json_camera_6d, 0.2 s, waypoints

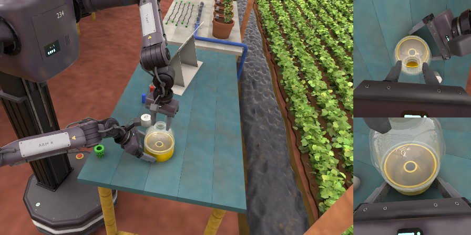R -111 124 1021, 64 41 65, 29 65 -70, 110. L -60 26 952, -9 75 66, -92 -31 22, 49. Base. Camera 802, 10 -75 -66
{"right": {"position": [-0.111, 0.124, 1.021], "rotation": [0.713, -0.636, -0.295, 0.291, 0.652, -0.700], "gripper": 0.110}, "left": {"position": [-0.060, 0.026, 0.952], "rotation": [-0.373, 0.586, -0.720, -0.923, -0.313, 0.223], "gripper": 0.049}, "base": [0.000, 0.000, 0.000]}

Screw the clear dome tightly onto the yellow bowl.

{"right": {"position": [-0.111, 0.125, 1.021], "rotation": [0.713, -0.636, -0.295, 0.291, 0.652, -0.700], "gripper": 0.110}, "left": {"position": [-0.059, 0.026, 0.952], "rotation": [0.061, 0.666, -0.744, -0.993, -0.031, -0.110], "gripper": 0.049}, "base": [0.000, 0.000, 0.000]}
